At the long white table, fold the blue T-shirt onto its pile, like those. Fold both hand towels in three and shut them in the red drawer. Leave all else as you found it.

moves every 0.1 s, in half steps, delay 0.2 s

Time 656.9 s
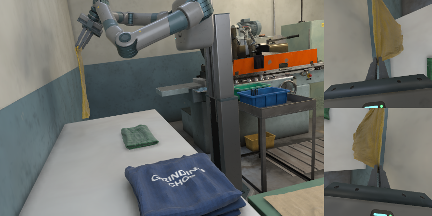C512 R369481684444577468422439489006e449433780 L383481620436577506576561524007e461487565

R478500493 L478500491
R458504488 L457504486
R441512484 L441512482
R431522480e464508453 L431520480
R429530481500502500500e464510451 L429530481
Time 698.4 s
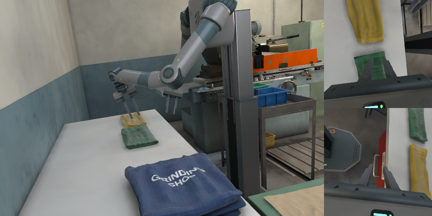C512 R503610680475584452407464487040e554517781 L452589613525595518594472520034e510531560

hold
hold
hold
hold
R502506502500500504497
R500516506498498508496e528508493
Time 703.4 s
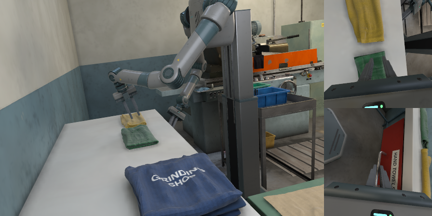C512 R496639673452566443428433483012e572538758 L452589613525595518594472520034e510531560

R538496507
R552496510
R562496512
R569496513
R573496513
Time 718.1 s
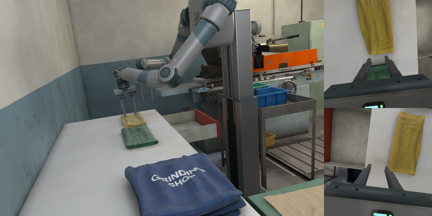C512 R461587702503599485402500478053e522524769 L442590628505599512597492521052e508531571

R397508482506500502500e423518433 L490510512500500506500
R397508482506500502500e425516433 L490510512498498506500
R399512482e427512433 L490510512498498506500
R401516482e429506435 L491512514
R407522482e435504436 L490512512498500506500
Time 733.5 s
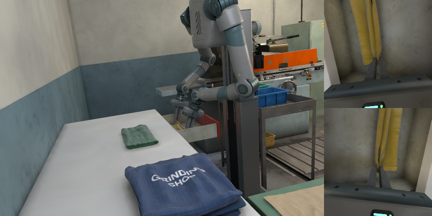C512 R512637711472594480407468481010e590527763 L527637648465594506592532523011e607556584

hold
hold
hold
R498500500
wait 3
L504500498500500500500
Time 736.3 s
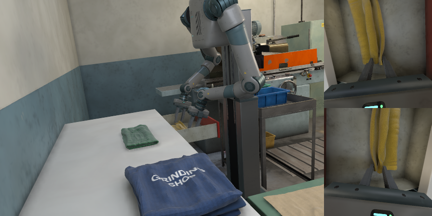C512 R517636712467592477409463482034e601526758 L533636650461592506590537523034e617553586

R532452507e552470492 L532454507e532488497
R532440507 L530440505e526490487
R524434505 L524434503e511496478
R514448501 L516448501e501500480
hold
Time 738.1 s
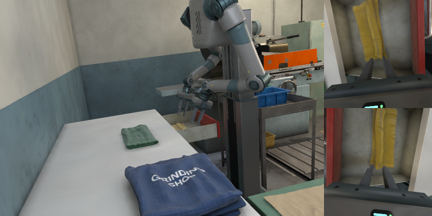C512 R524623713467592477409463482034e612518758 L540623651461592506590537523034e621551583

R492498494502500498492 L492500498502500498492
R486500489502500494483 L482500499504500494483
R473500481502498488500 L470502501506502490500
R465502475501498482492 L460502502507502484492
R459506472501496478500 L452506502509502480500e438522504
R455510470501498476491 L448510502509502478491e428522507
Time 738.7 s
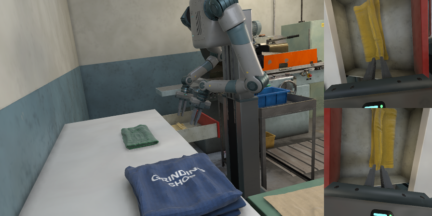C512 R520623711472593477407468482009e607522758 L536623651465593509592532523009e617553584

R453514470501498476500 L448514502509502478500e424522507
R455518470503498476500 L452520502509502478500
R457524472503498480500 L456526504507502478500
R461530474503496482500 L462532505507502480500
R469540477503498486500 L470542503505502482500
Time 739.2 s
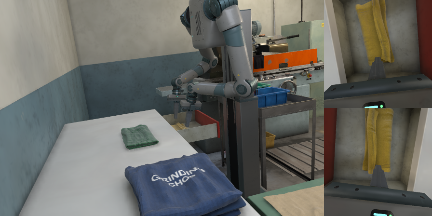C512 R512626706487597478404483480000e593531758 L527626652478597514595518524000e605557585

R475548483504498488500 L478548503505502486500
R486552489502500490500 L486552501504502488500e458504506
R494552494502498492500 L496552500e468502501
R500544496 L500544500502500494500
R502534498 L504534500
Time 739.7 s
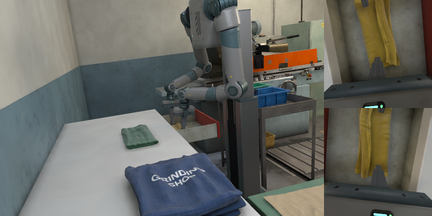C512 R506636702497598480403493479000e578540752 L521636653491598518597505523000e592558588

R502520500 L502520500
hold
hold
hold
R502498500e504504494 L504498498
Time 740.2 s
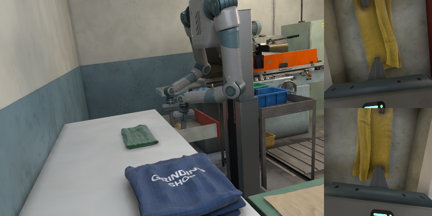C512 R506641702498598480403494478000e576541751 L521641653492598518597504523000e591558588

R502494500 L504496498
R504490500502502496500 L504492498500502498500
R504488500 L504488500500502496500
R508490500502500492500 L508490502500502492500
R514494501504500488500 L514494503502502490500
R522498503503498486500 L524500503503502486500
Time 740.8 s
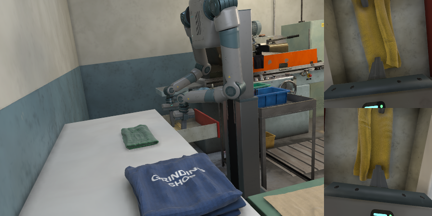C512 R506640702500598481402495479000e577542750 L522640653493598518597503522000e591559588

R530502505503498484500 L532502505503502484500
R534502507503498484500 L534502505503502484500
R534500507503498484500 L536500507503502484500
R534498507503498484500 L534498507503502484500
R532498507503498484500 L534498507503502484500e494500502
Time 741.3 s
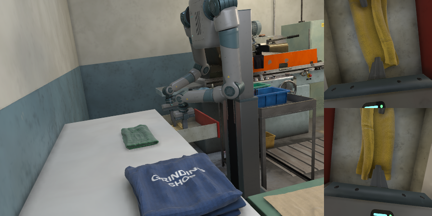C512 R511640703510598483403506478000e574542751 L527640654503598520597492521000e590559589

R530498505505500484500 L530498505503502484500
R528498505503500484500 L528498505503502486500
R524498503504500488500 L522498503504500488500
R520498503502498490500e496504496 L520498503504500490500
hold
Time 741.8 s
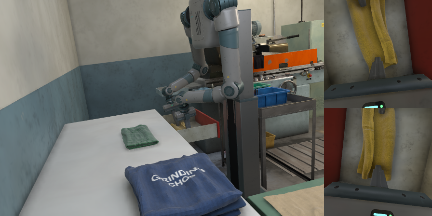C512 R517640704520597485404516477000e572542751 L532639656513597522596482519000e589559590

R508498500
hold
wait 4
L502500500
hold
L504500500
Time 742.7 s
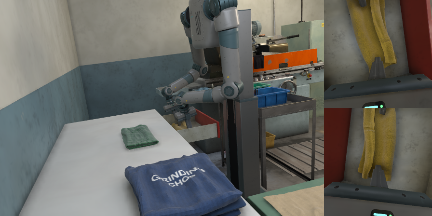C512 R519639705525596486405521477000e572542751 L535639656518596523596478519000e589559590

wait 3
R502502498 L502502500
R502506498 L502506500
R504506500 L504506500
R508502502500500500510 L508502500500500500510
R514498501500500500509 L514498501500500500509
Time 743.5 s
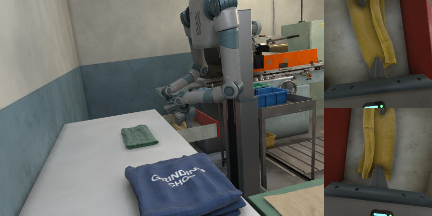C512 R519640705525596486405521477000e572543751 L535640656518596523596478519000e589559590

R518496503500500500511 L518498501500500500514
R520496503 L520498501
R520496505502500500520 L520496501500500500525
R520496503 L520496503
R520496503500500500514 L522496503500500500514
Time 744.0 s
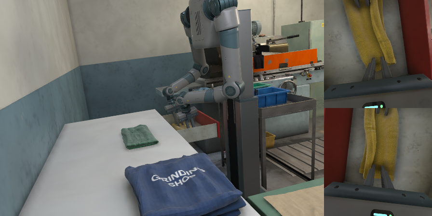C512 R522640706525596486405521477031e574541752 L538640657518596523596478519031e592558590

R522496505 L522496503
R522496505500500500514 L522496501500500500514
R522496505 L522496501
R520496505502500500514 L522498501500500500514
R520496505 L522498501
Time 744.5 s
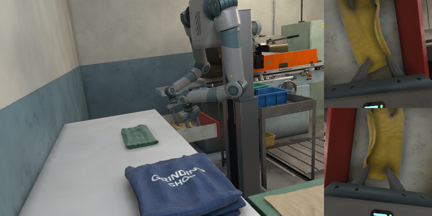C512 R526639707524596486405521477061e577539754 L541638658517596523596478519061e596558590

R520496503500500498512e516494501 L520498501500500498512e510498496
R518496503 L518496501e506500496
R516496501500500498508 L514498501500500498508
R510498502
hold
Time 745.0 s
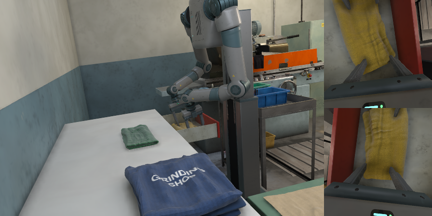C512 R530638708525596486405521477094e580538755 L545638658518596523596478519094e598558590

hold
L502500498
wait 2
R494498498 L494502496
R488498496500500496492 L486502495500500500492
R478500495 L474502493
R472502491500500498487 L466504491500500500487
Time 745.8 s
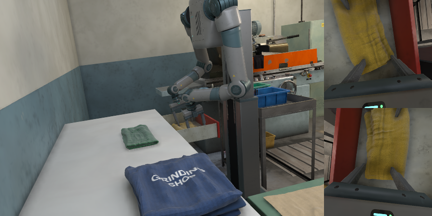C512 R530638708525596486405521476094e581538755 L546638659518596523596478519095e598558590

R464504489 L458504490
R457504488502500500482 L451506488502500500482
R453506488 L447506486
R453506488500500500482e463520479 L447506486500498500482e454504498
R462506489498500506500 L453504488498498504500
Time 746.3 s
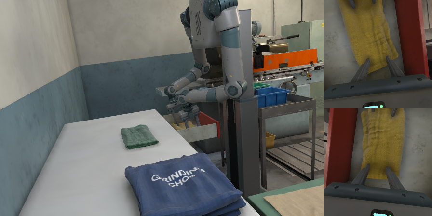C512 R523638706526596487405522476055e573541753 L538639657518596523596478519056e591558590

R470504491496502512500 L462504491496498512500
R476504493497502518500 L470506491497498520500
R478506493495502524500 L470506493495498524500
R478506493495502528500 L470508491493498528500
R476506493493504530500 L466506491493498530500
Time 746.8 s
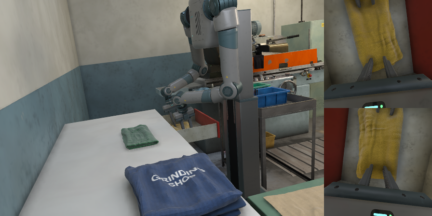C512 R516640704520597485404516477037e573542751 L529640655511597522597484520037e589559589

R472502493493504530500 L464504489493498530500
R470500493493504528500 L461500487495498528500
R468496491495502526500 L459496488495496526500e510500490
R468494491495502526500 L458494490495496526500
R468492491495502526500e534496491 L458494490495496526500
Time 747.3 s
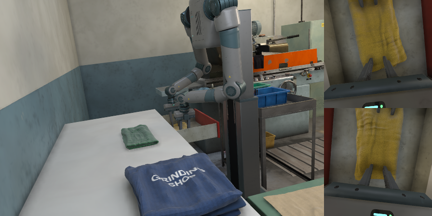C512 R511640703502598481402497479037e579540752 L523640653493598518598503522038e592559588

R468494493493502526500 L458494490495498526500
R468494491493502526500 L458494490495498526500
R468492491495504526500 L458494490495498526500
R470494491495504524500 L460494490495498524500
R472494493495502522500 L464496489495498522500e504498498
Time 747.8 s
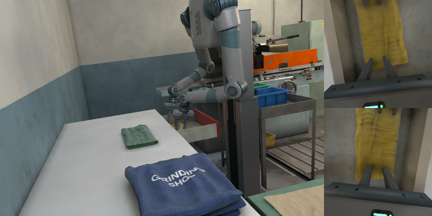C512 R503639702482595476405477481037e586539750 L513639651473595514594523524038e594559587

R476496493495502520500 L472496491495498518500e502498498
R482496495497502516500 L478496493497498514500
R488498496 L482498495498498510500
R492498496498500508500 L488498496498498508500
R494498498 L492500496
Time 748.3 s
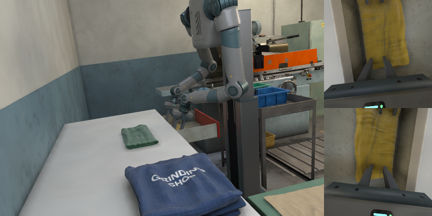C512 R498638701469591474408464483037e589539749 L506638650461591510590536524038e594558587

hold
hold
hold
R502482498 L504484500
R506464498 L510464500
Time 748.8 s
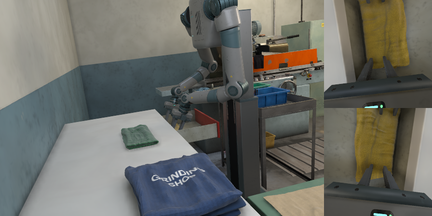C512 R498638700467590473409461483037e589539749 L505638649458590509589538524038e594558587

R506438498502500500500 L516436497e524498489
R508418496502500498500 L520416491502502500500e527498483
R508402490502500496500 L525402479502502496500e527498475
R507396482502500492500 L529396467504502492497e527496473
R507396474504498490500 L528396453502500490500e521496469
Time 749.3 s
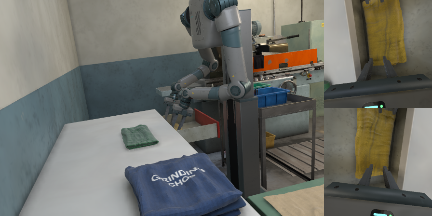C512 R498628700467591474409462483037e592536751 L507628649458590510589538524038e597558586

R507398466504498488500 L522400441502500488500e511498466
R496402454504498488500 L509404432501500486500e493502464
R488410444503500486500 L495410424501502486500e475506465
R475418433505498486500 L479418417501502486500e457508466
R467428425505498486500 L469428411501502486500e445508464
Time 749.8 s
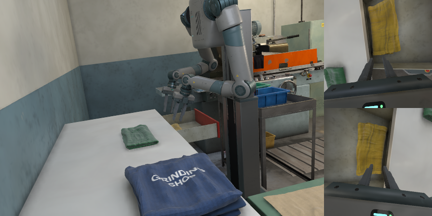C512 R499605693475594476406470482037e589537752 L512605637466593512592530524035e600558578

R457440418506498488500 L460440405499500486500e436506460
R452452410506500488500 L454452400499500486500e430504455
R446464404506500488500e361550435 L448466398499500486500e428500451
R444474402506498488500e338530460 L446476396499500486500e430498447
R440482404504498488500e321510481 L442484396500500488500e430494445
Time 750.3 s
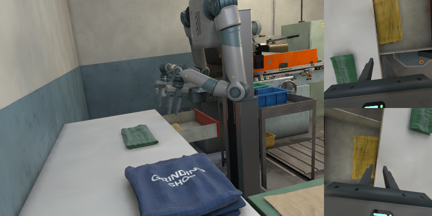C512 R490593676484596479404479481037e567550739 L503593618476596513595521523035e588559569

R438486406504498490500e319498483 L438488398500502490500
R434488406504500490500e321486477 L434488400500502490500
R434490404504500492500e325476469 L432488403500500492500
R430490405502500492500e330466463 L430490403500500492500
R430492405502498492500e336458456 L430492405500500492500
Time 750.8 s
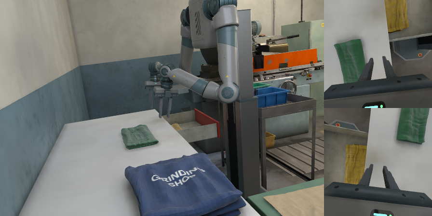C512 R477591657491598483403487479037e531550733 L490591597484598513597513523035e573557557

R428492407502498492500e342448452 L428494407500500492500
R428494407502498492500e352442444 L426494407500500492500
R426496409502500492500e377452427 L426496409500500492500
R424498409502500492500 L424498409500500492500
R422502411502500492500 L424502409498500492500
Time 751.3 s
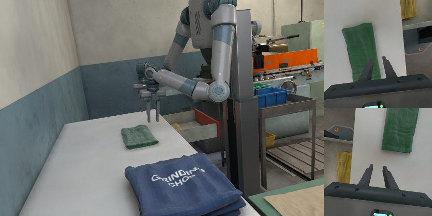C512 R462590637496599486403493478037e499540722 L475590578490599513597507522035e559552548

R422506411504500492500 L422506411498500492500
R423510415504500494500 L423512415498500492500
R423516417504500494500 L423516417498500492500
R425518423504498496500e456466390 L425518421498500492500
R429520429504498496500e462464391 L429518429498500494500
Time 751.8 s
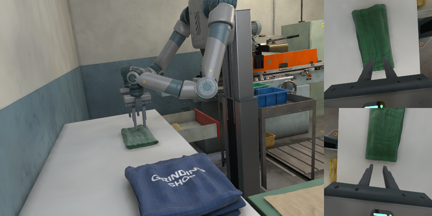C512 R445592619503599489402500478037e485534701 L459592560497599513598500522035e543545541

R442518442 L442518440498500496500
R454514456502500498500 L454514456498500498500
R473508475 L473508473
hold
L498498498
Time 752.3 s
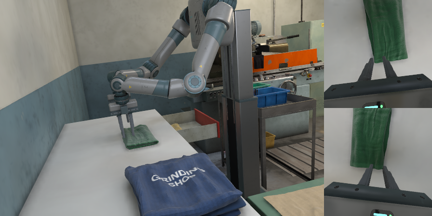C512 R433596607506599491403504478037e479528683 L447596548501599512597497522035e531538538

hold
hold
hold
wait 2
R502496504 L502496504
hold
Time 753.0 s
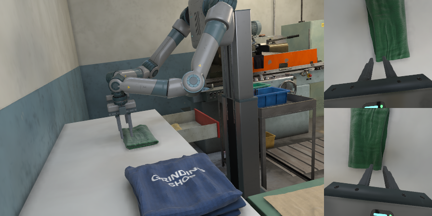C512 R432596607506599491403504478037e479527682 L446596547500599512597497522035e531538538

hold
R502498504
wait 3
R502508502500500498500 L502508502500500498500
R500526502500500496500 L504526502500500494500
R500542502502500492500 L506542500502502492500
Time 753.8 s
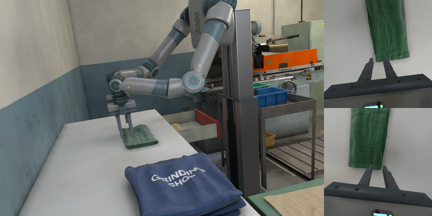C512 R433596607506599491403504478037e479527683 L446596547500599512597497522035e531538538

R498552500502500492500 L506550500502502490500
R498554500502500490500 L506552500502502490500
R500554502502500490500 L506552500502500490500
R500544502 L506546500500500492500
R500530504500500496500 L506532500
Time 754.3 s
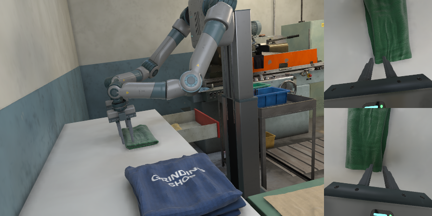C512 R432604607511599492403509478037e479526679 L447604547506599513597491521035e528537540

R500516502 L504516502500500498500
R502510504500500500497 L504510502
R502508502 L504508502
R500506502500500502500 L504506502
R500504502 L504504502
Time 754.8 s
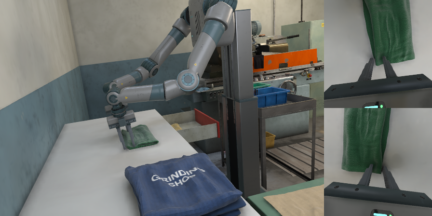C512 R432609607515599492403513478035e478525674 L447609547510599513597487521035e525536542

hold
L504506502
hold
hold
R502506504500500502490 L504506502500500502493
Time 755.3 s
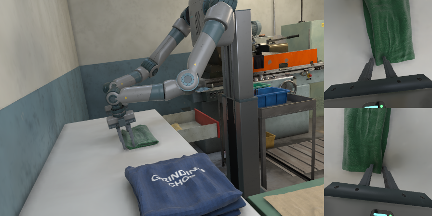C512 R432609607515599493403513477035e478525674 L447609547510599513597487521035e525536542

R502504504500500502490 L506504502
R504504504500500502490 L508504502500500500488
R506506504500500502492 L508506502
R506506504500500500490 L508504502500500500490
R506504506 L508504504498500502490
R506504504500500500492 L508506504498500502493
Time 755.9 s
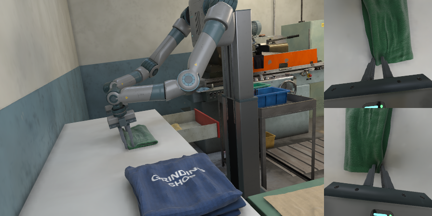C512 R432609607514599493403512477020e478525674 L448609547510599513597487521022e526537542

R508504506 L508504504500500500493
R508506504500500502495 L510506504500500500495
R508506506500500502495 L510506504500500500495
L510506504
R506504504
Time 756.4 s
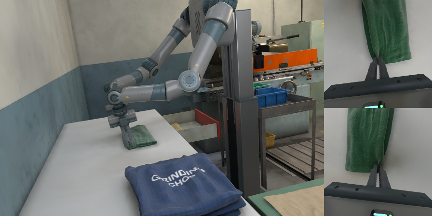C512 R433609608514599492403512477008e479526676 L449608547510599513597488521008e527538541

R506504504
L508506502
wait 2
R506500506 L510500504
R508494506 L512494504
R512484508 L514486503500500500500
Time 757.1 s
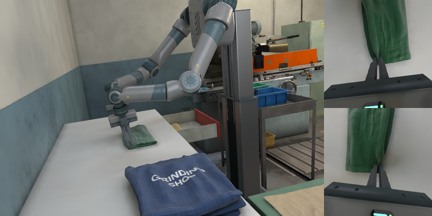C512 R434609608514599492403512477008e479526677 L449608547509599513597488521007e528538541

R514474507500500502500 L516478503
R516464507 L518470503500500502500
R516460505500500504500 L518462505
R516460505 L516460505500500502500
R514462505500502502500 L514462505500500502500
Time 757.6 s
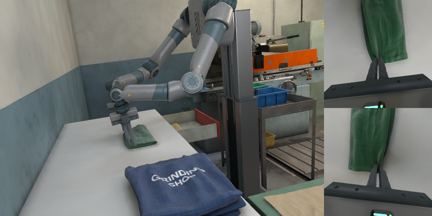C512 R435606608513599492403511477008e479528680 L451605548509599513597489521005e531539540

R512468506 L512468504500500502500
R510474504498500502500 L510476504
hold
L504492502
R502496502
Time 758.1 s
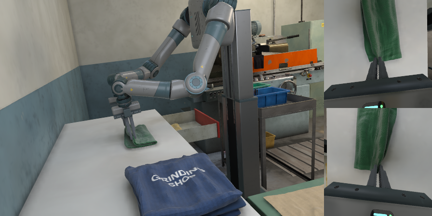C512 R438598609511599492403509478008e479528685 L454598548507599513597490521005e534540539

hold
hold
R500504502 L502508502
R498510502 L500518502
R498516500 L500526502498500502500
R496518500 L498524502
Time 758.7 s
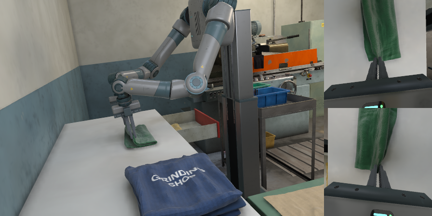C512 R438598609511599492403509477008e479528685 L454598548507599513597490521005e534540539

R496518500 L498522504
R494516500 L496518504500500502516
R494516500 L494514504
R494516500 L492510502500500502531
R494516500 L486506503
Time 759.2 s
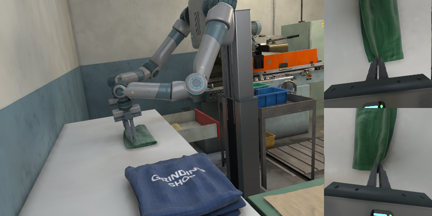C512 R437602609511599492403509477008e479528683 L453604548506599512597491521021e534541540

R494516500 L484504503
R496510500 L486500503
hold
hold
hold
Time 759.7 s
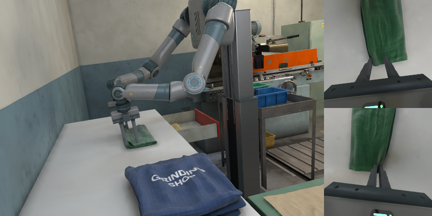C512 R435605609511599492403509477008e479528682 L451605549506599512597492521042e532540541

hold
L502502500
L500512500
L500520500
L500524502
L500522502
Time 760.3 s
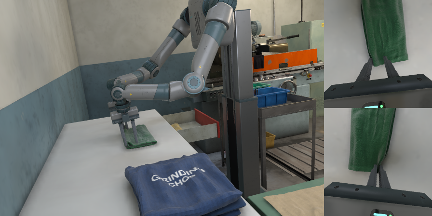C512 R435605609511599492403509477008e479528682 L450606548506599512597492521042e532540542

L500516502
L500512502
L502506502
L502504502
hold
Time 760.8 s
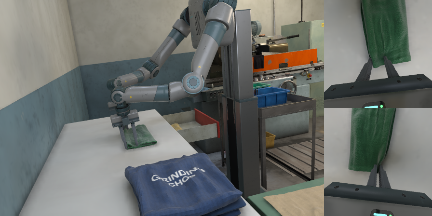C512 R435605609511599492403509477008e479528682 L450609548506599512597491521042e531540542

hold
hold
hold
hold
L502504502500498502490
L502504502500498502490
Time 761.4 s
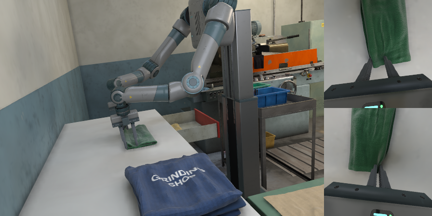C512 R435605609511599492403509477008e479528681 L450609548506599512597491521042e531540542

L504506502500500502490
L504506504500500502490
L506504504500500500490
L504504502498500500490
L504506502500500500490
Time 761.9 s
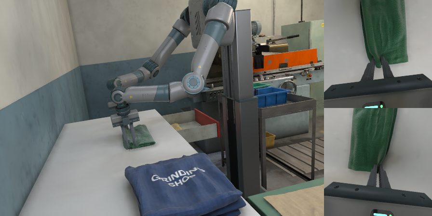C512 R435605609511599492403509477008e479528681 L450609549506599512597491522022e531540542

L504506502500500502492
L504504502500500502493
L506504502500500502494
L506504502500500502494
L506506502500500500494
